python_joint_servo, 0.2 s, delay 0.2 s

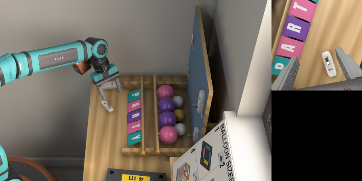R joints -22 -6 112 -25 72 -74, 593 115 916, 18 -36 -91, -96 -24 -10, 67. Camera 298 -1176 2358, 20 65 -73, 96 -29 1
arm.servo_j([-0.378, -0.096, 1.957, -0.436, 1.265, -1.290])
arm.gripper.move(0.067)

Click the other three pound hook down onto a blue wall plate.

arm.servo_j([-0.447, -0.073, 1.981, -0.432, 1.303, -1.338])
